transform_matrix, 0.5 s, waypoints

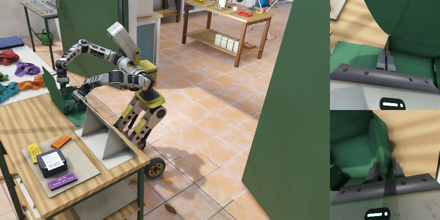R 527 -164 44, 10 22 -97, 12 -97 -20, 36. L 553 71 53, 74 8 -67, 11 -99 0, 2. Base. Camera 919 1727 1114, -47 -69 -55, -84 54 6
right matrix: 0.988 0.121 0.100 0.527 0.097 -0.971 0.217 -0.164 0.123 -0.205 -0.971 0.044; gripper: 0.036
left matrix: 0.666 0.114 0.738 0.553 0.076 -0.994 0.084 0.071 0.742 0.000 -0.670 0.053; gripper: 0.002
base: 0.000 0.000 0.000

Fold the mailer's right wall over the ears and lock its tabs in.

right matrix: 0.986 0.121 0.117 0.529 0.119 -0.993 0.025 -0.173 0.119 -0.011 -0.993 0.036; gripper: 0.000
left matrix: 0.665 0.106 0.740 0.553 0.071 -0.994 0.079 0.069 0.744 0.000 -0.668 0.049; gripper: 0.000
